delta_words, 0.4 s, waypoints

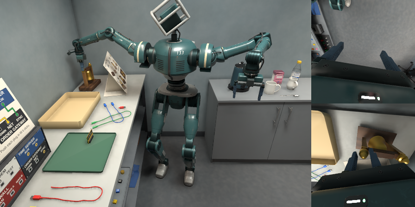R -633 554 1643, -1 100 -1, -23 0 97, 35. L 453 513 956, 0 100 0, 95 0 -32, 110. Base. Camera 750, -2 49 87, 100 4 0

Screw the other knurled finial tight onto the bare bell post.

R away 1 tipaway 1 ccw 47 B500500500
